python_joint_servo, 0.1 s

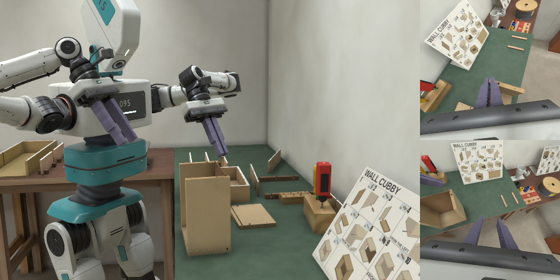R joints 141 74 -105 128 -81 81 41, 431 -267 382, 56 15 -82, 25 -97 0, 40. L joints 101 25 -84 108 -110 82 63, 528 13 305, 56 -19 -81, -35 -94 -2, 4. Torso joints 389. Base. Camera 1190 -973 577, -57 80 -20, 82 58 -2
right.servo_j([2.458, 1.288, -1.833, 2.226, -1.407, 1.416, 0.707])
right.gripper.move(0.040)
left.servo_j([1.769, 0.438, -1.464, 1.877, -1.912, 1.427, 1.105])
left.gripper.move(0.004)
torso.move(0.389)
base.move(0.000, 0.000, 0.000)

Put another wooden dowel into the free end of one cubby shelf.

left.servo_j([1.746, 0.398, -1.464, 1.846, -1.912, 1.401, 1.094])
left.gripper.move(0.000)
